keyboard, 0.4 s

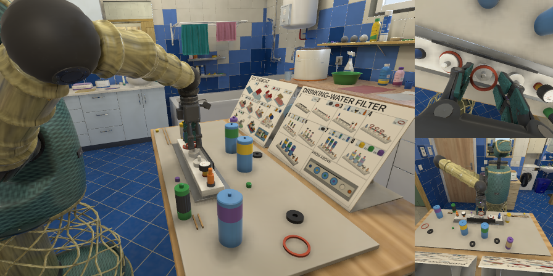R -71 328 795, 0 100 0, 28 0 -96, 54. Base. Camera 431, -2 37 93, 100 5 0

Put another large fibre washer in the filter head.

> f28 x3
